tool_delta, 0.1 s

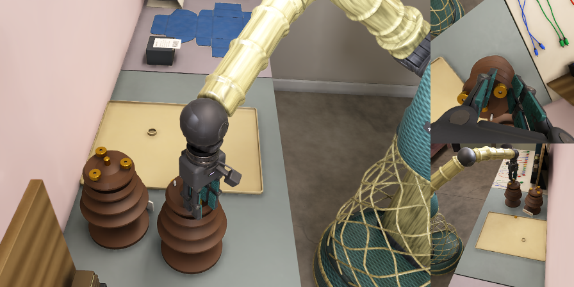R 1 701 551, 0 100 0, -75 0 -66, 33. Base. Camera 1765, 3 69 73, 100 -5 0

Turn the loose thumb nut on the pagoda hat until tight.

R497493500500500443500 B500500500
